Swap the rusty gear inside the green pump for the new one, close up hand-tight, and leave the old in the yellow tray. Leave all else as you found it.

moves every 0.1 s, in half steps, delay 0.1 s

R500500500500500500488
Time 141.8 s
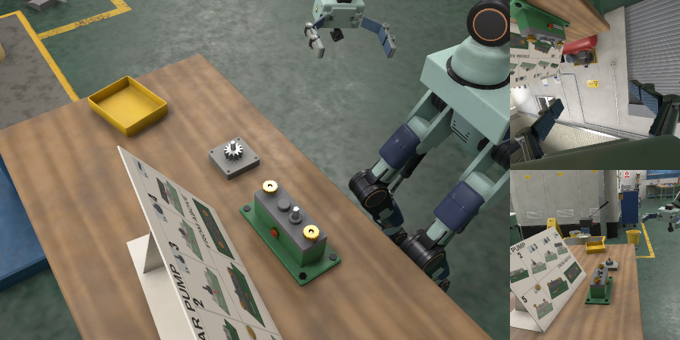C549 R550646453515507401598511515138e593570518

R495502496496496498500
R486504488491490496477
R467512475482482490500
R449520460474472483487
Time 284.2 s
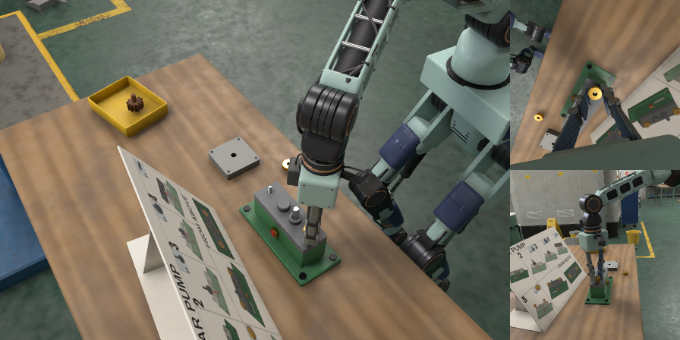C549 R525686375500600500459500409027e570592447

R499500498499616503500
R500500500499614503500
R500500500499614503500
R500500500499614503500
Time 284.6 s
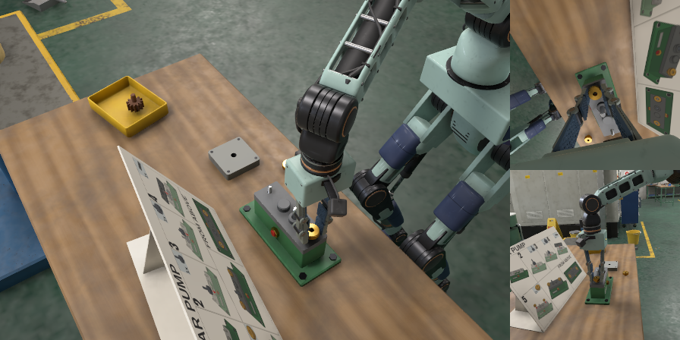C549 R525686374501600500404501473027e574590444

R502500499499614503500
R502500499499616503500
R502498499499614503500
R502498499501614502500
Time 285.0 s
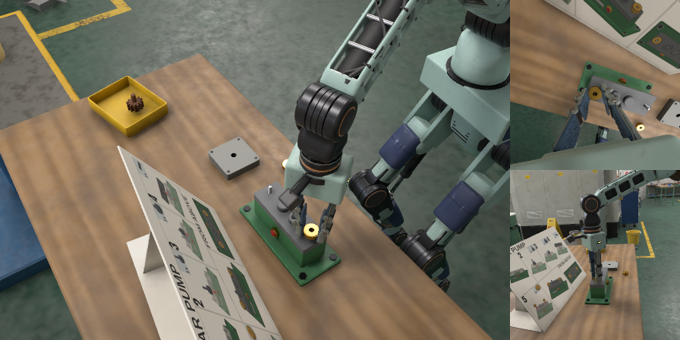C549 R525686375501600500418501557027e578588440

R502498499501612502500
R502498499501614502500
R503498498501616502500
R503498498501614502500
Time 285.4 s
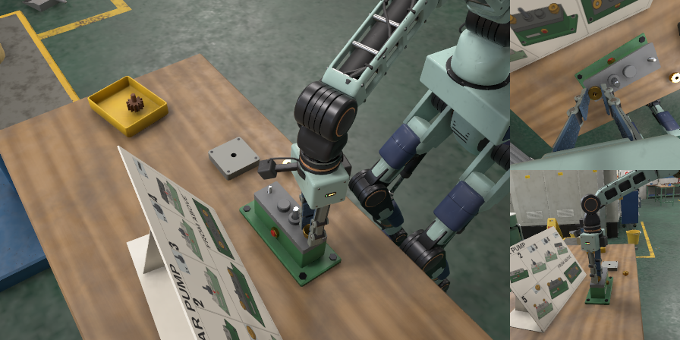C549 R525686375501600500491500600027e582588436

R503498498500614500500
R502498496500616500500
R502498496500614500500
R504498495500612500500
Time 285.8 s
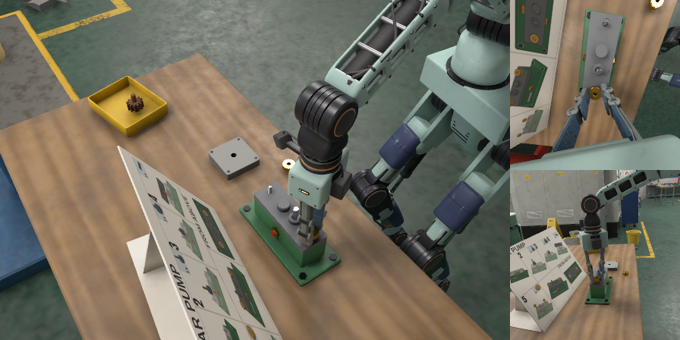C549 R525686375500600500570500571027e587588432

R504498495500614500500
R504496495500614500500
R503496494500606500500
R503496494500566500500
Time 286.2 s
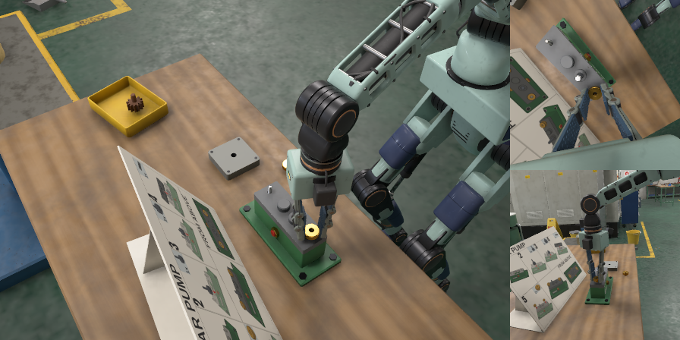C549 R525686375500600500600500493027e591589428

R501496495500522500500
hold
hold
R500500500500500500500
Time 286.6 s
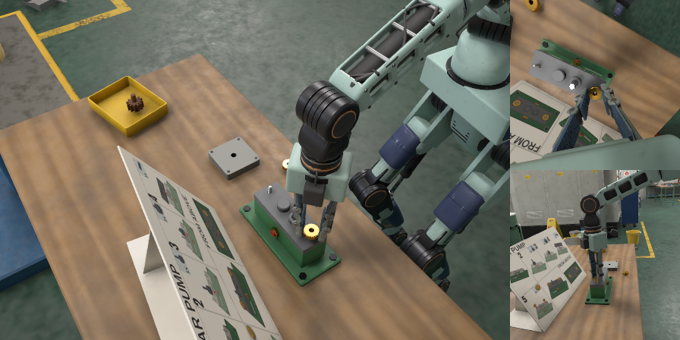C549 R525686375500600500596500473027e591589428

hold
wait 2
R500500500500498500511
hold
R500500500500500500500
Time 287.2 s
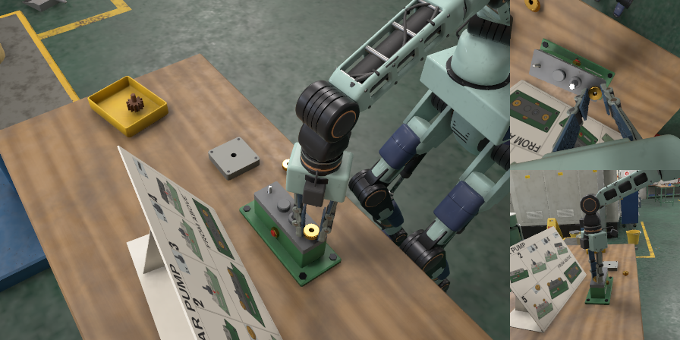C549 R525686375500600500596500473034e591589428

hold
R500500500500496500500
R501498497500458500500
R501494495500414500500
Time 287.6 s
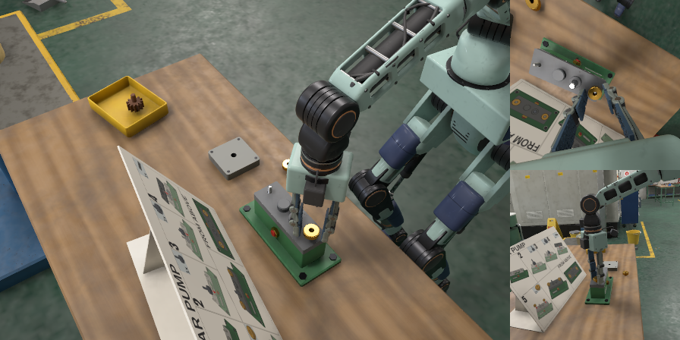C549 R525686375500600500599500486038e590589428

R501496497500392500500
R500498500500386500500
R500500500500386500500
R500500500500386500500
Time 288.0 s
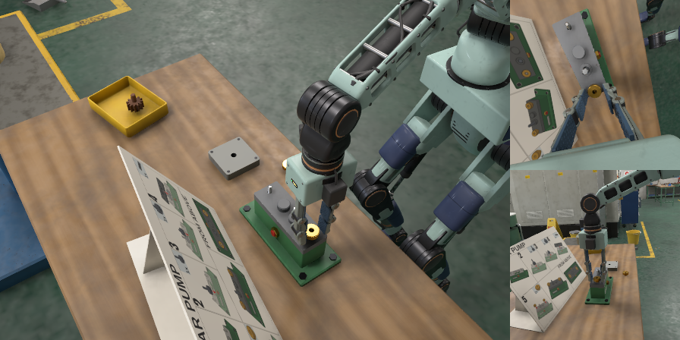C549 R525686374500600500576500565038e587588432

R498502501500386500500
R498500501502384499500
R500500500502386499500
R500502500500386500500
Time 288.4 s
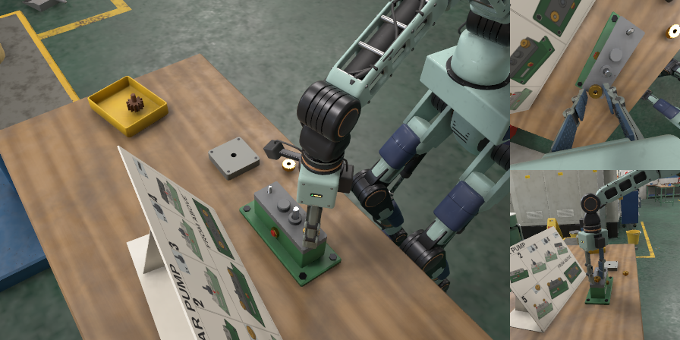C549 R525686374500600500499500600038e583588436

R501502502500386500500
R501500502502386499500
R500500500502386499500
R500500500501386497500
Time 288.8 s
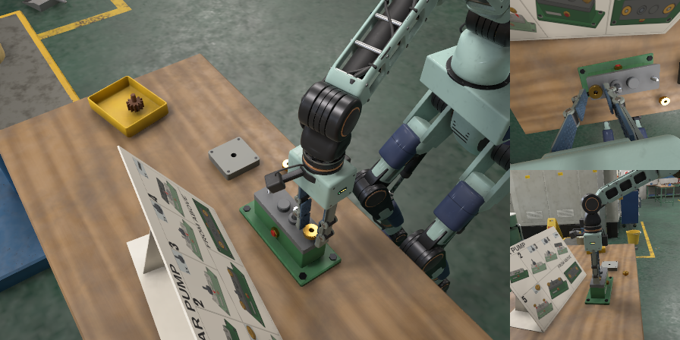C549 R525686374500600500422500563038e579588440

R500500500501388497500
R500500500500384500500
R500502500500384500500
R500500500502386499500
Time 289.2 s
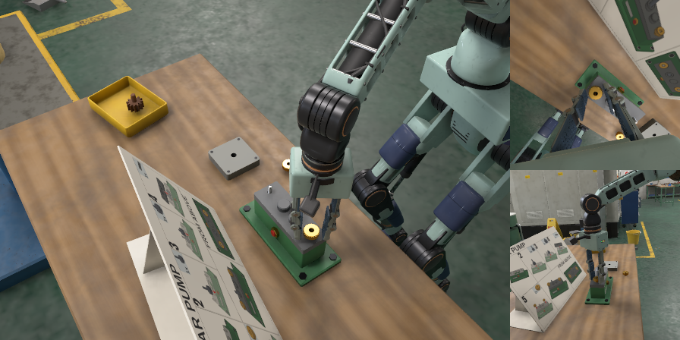C549 R525686374500600500402500481038e575589443

R498502501502388499500
R500502500500386500500
R501500502500386500500
R500500500502386499500
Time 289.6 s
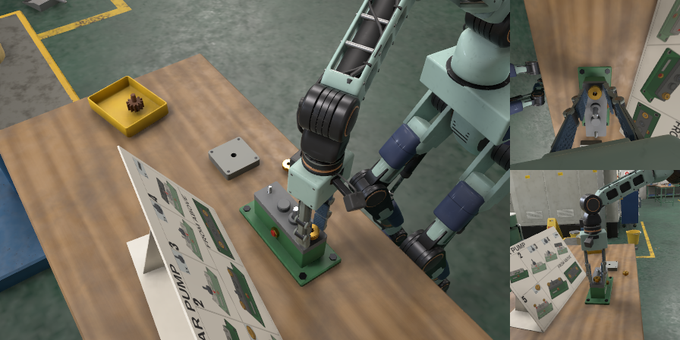C549 R525686375500600500450500413038e571591447

R500502500502384499500
R500502500501388497462e476518519
R500500500501424497500
R498500501500470500500
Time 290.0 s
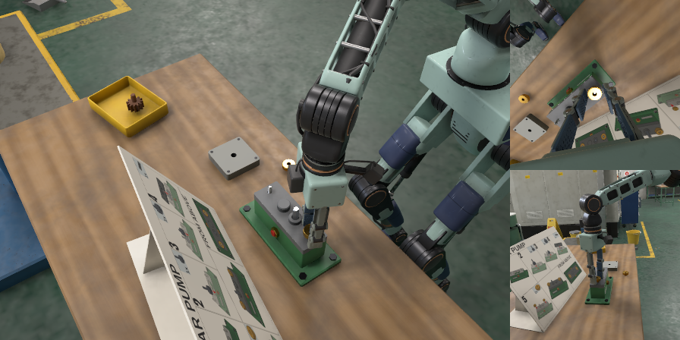C549 R525686375501600500523500403029e567594450

hold
hold
hold
hold
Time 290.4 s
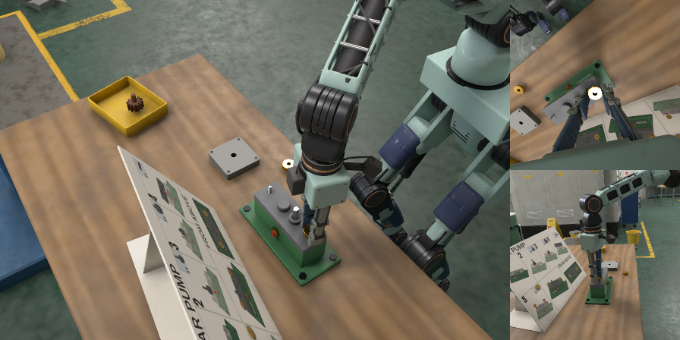C549 R525686375500600500526500403027e567594450

hold
R500500500500548500500
R502500499500598500500
R502500499498614501500
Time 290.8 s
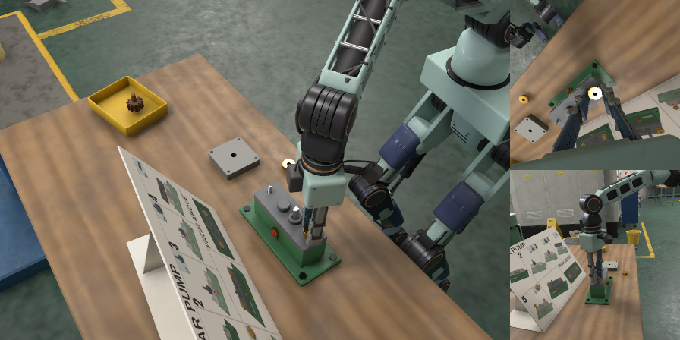C549 R525686375500600500490500401027e569593448

R502498499498614501500
R502498499499614503500
R502498499499614503500
R502498499499614503500
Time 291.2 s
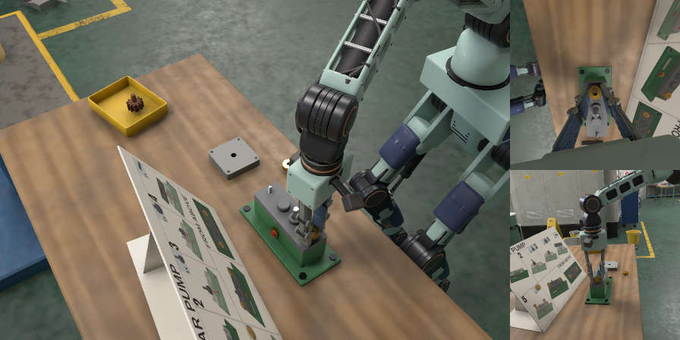C549 R525686375501600500417501444027e573590445

R502498499498614501500
R502498499499616503500
R502496499499612503500
R502496499499612503500
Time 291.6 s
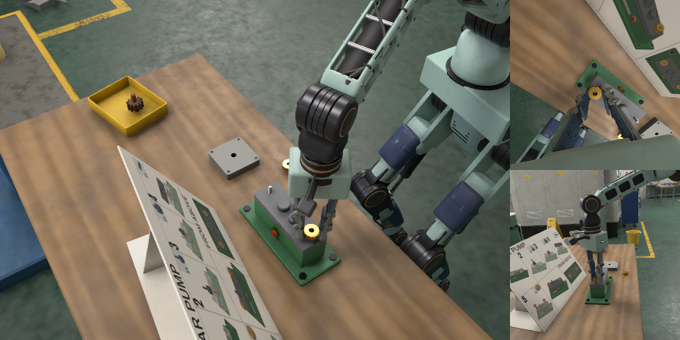C549 R525686375501600500404501527027e577589441

R502496499499614503500
R502496499499614503500
R502496499501614502500
R503496498501616502500
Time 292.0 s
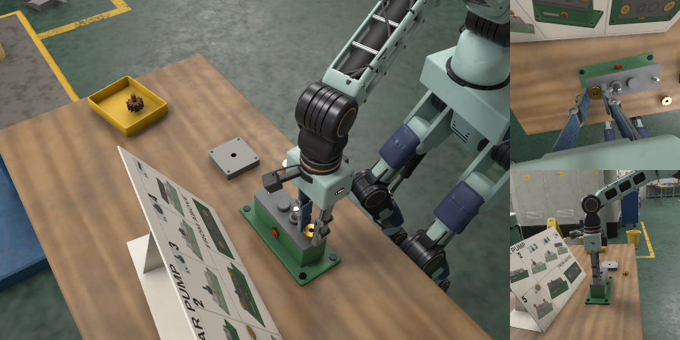C549 R525686375501600500459500591027e581588438

R503496498501616502500
R502496496500612500500
R502496496500614500500
R502496496500614500500
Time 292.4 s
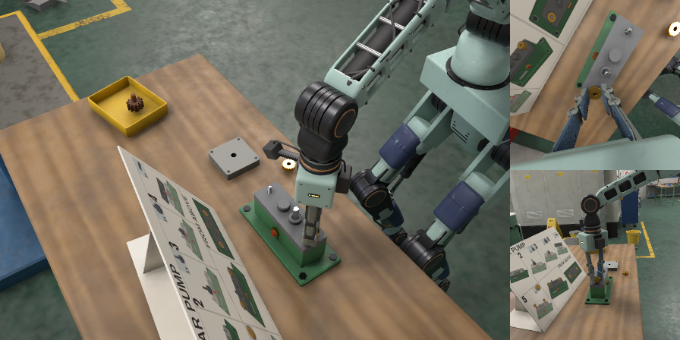C549 R525686375501600500543500590027e585588434

R502494496500614500500
R502494496500614500500
R502494496500614500500
R502494496500614500500
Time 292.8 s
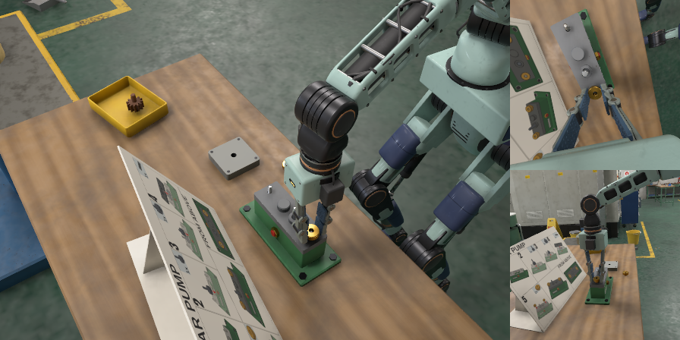C549 R525687375500600500597500525027e589589430

R503494494500608500500
R501494495500566500500
hold
hold
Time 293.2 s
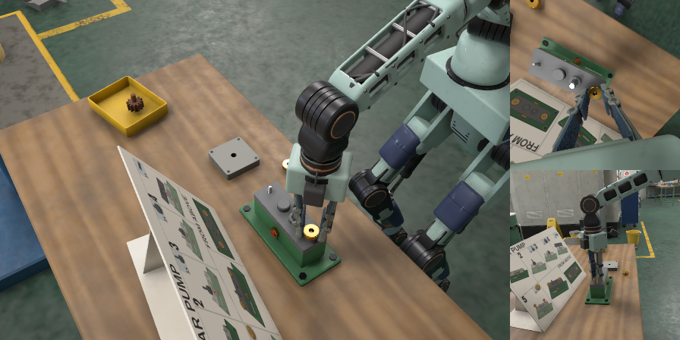C549 R525687375500600500596500474027e591589427

hold
R500500500500500500500
hold
hold
hold
R500500500500500500500
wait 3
R500500500500500500511
hold
hold
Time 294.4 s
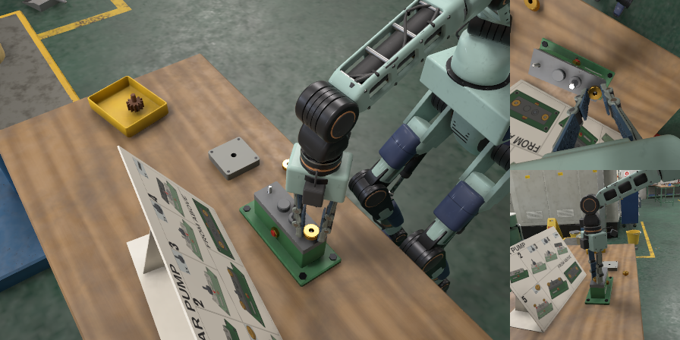C549 R525687375500600500596500473030e591589427

hold
R500500500500488500500
R501498497500446500500
R501494497500406500500
